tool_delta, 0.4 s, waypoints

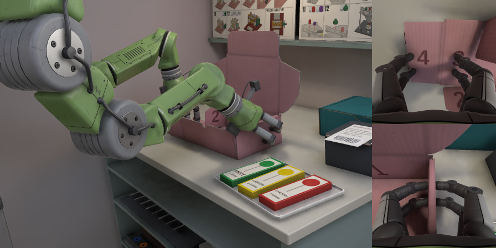R 172 363 999, 61 70 37, 57 -6 -82, 8, tips 18 -16 129, 18 8 127, -18 7 126, -18 -19 128. L -51 372 1239, 11 99 8, 57 0 -82, 80, tips 18 48 147, 18 -48 147, -18 -47 147, -18 48 146. Base. Camera 1273, -3 29 96, 99 12 0

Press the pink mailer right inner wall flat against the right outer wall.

R486500510496501497492t500509497i500494497m500495498r500510496 L501499491500501501472t500485486i500516486m500516486r500484487 B500500499
